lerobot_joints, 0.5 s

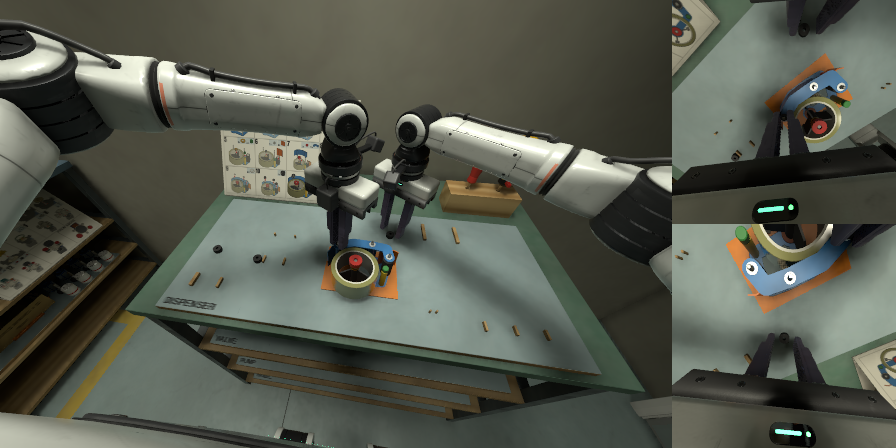R joints 88 15 -89 65 88 -89 -94, 562 -81 48, 1 0 -100, 59 81 0, 36. L joints 107 17 -107 89 107 -79 37, 468 46 90, 0 0 -100, -51 -86 0, 12. Torso joints 345. Base. Head 8 45. Camera 150 11 465, 70 9 -71, 13 -99 0
{"right_j1.pos": 88.3, "right_j2.pos": 14.5, "right_j3.pos": -89.4, "right_j4.pos": 65.1, "right_j5.pos": 88.1, "right_j6.pos": -89.2, "right_j7.pos": -93.6, "right_grip.pos": 28, "left_j1.pos": 107.3, "left_j2.pos": 16.7, "left_j3.pos": -107.5, "left_j4.pos": 89.2, "left_j5.pos": 106.9, "left_j6.pos": -78.5, "left_j7.pos": 37.3, "left_grip.pos": 10, "t1.pos": 344.5, "forward.pos": 0.0, "left.pos": 0.0, "turn_left.pos": 0.0, "pan.pos": 7.5, "tilt.pos": 45.4}

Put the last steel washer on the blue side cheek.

{"right_j1.pos": 86.7, "right_j2.pos": 14.0, "right_j3.pos": -89.8, "right_j4.pos": 64.2, "right_j5.pos": 87.2, "right_j6.pos": -87.9, "right_j7.pos": -93.9, "right_grip.pos": 7, "left_j1.pos": 106.9, "left_j2.pos": 16.7, "left_j3.pos": -107.6, "left_j4.pos": 89.2, "left_j5.pos": 106.6, "left_j6.pos": -78.2, "left_j7.pos": 37.4, "left_grip.pos": 21, "t1.pos": 344.5, "forward.pos": 0.0, "left.pos": 0.0, "turn_left.pos": 0.0, "pan.pos": 7.5, "tilt.pos": 45.4}
